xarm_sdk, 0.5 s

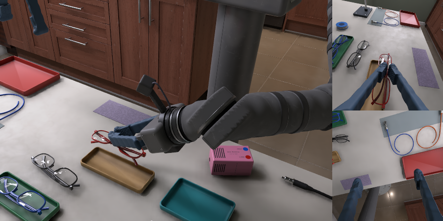R 565 -303 239, 0 0 -100, 0 -100 0, 124. L 595 16 77, 6 -84 -54, -100 -8 1, 3. Camera 951 382 499, -67 -47 -58, -59 81 3
right.set_servo_cartesian([564.9, -302.7, 239.5, -180.0, 0.0, 0.0])
right.set_gripper_position(850)
left.set_servo_cartesian([595.2, 16.5, 76.7, 179.3, -57.4, -85.0])
left.set_gripper_position(17)

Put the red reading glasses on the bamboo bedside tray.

left.set_servo_cartesian([609.8, 26.9, 63.6, 179.9, -57.3, -83.6])
left.set_gripper_position(0)
